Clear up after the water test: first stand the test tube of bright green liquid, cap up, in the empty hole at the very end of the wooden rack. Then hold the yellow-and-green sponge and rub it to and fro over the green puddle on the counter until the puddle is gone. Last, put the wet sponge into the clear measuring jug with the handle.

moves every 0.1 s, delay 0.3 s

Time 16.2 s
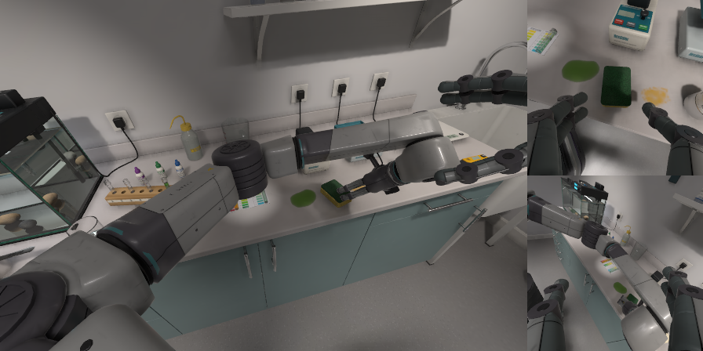C540 R559534317428545552539464585126t500425646i512574647m488574647e631574224 L559609368471580553588500548076t500547646i512454646m488454646e481563337

hold
hold
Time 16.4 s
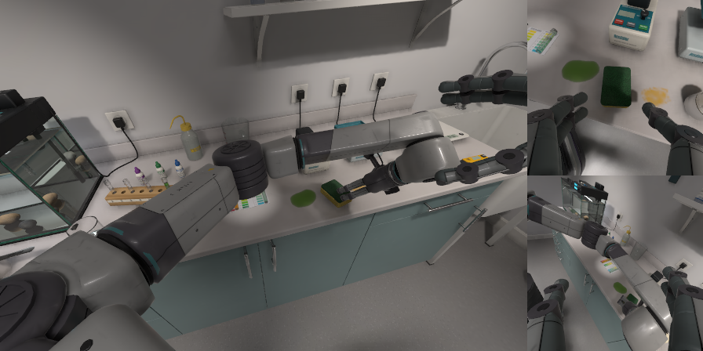C540 R559534317428545552539464585126t500425646i512574647m488574647e631574224 L559610368471580553588500548076t500547646i512454646m488454646e481563337

L497498500
hold
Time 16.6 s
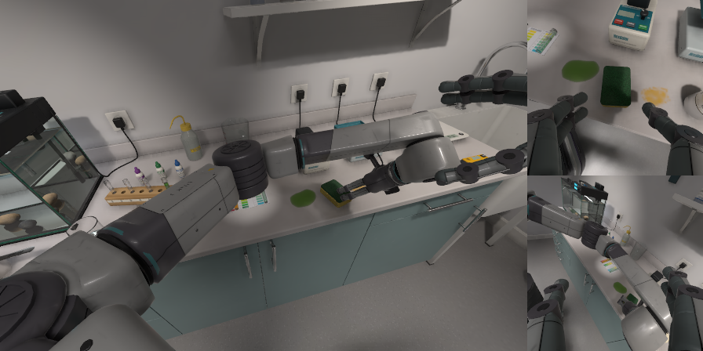C540 R559534317428545552539464585126t500425646i512574647m488574647e631574224 L559609368471580553588500548076t500547646i512454646m488454646e481563337

hold
hold
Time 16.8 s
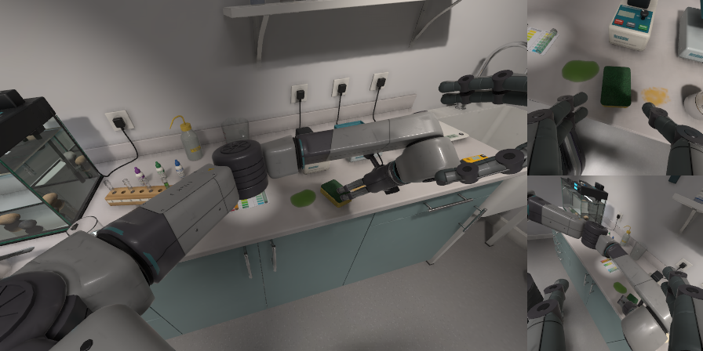C540 R559534317428545552539464585126t500425646i512574647m488574647e631574224 L559609368471580553588500548076t500547646i512454646m488454646e481563337

L496510506e499497501
L494521512e498495502
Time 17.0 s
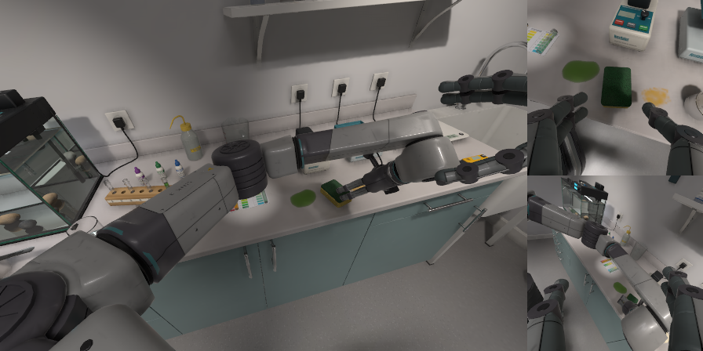C540 R559534317428545552539464585126t500425646i512574647m488574647e631574224 L559609368471580553588500548076t500547646i512454646m488454646e481563337

L492529516e497497502
L492529514
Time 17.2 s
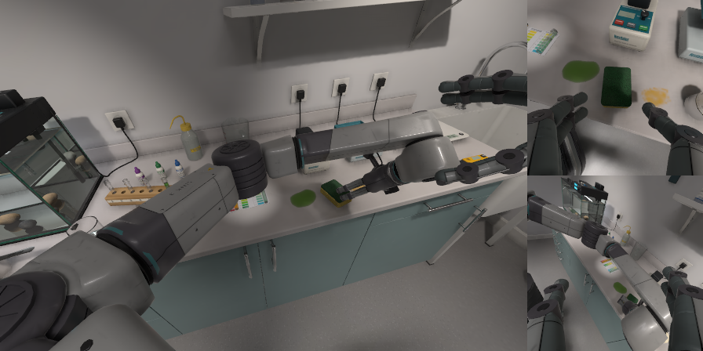C540 R559534317428545552539464585126t500425646i512574647m488574647e631574224 L559609368471580553588500548076t500547646i512454646m488454646e481563337

L492527512
L494522508
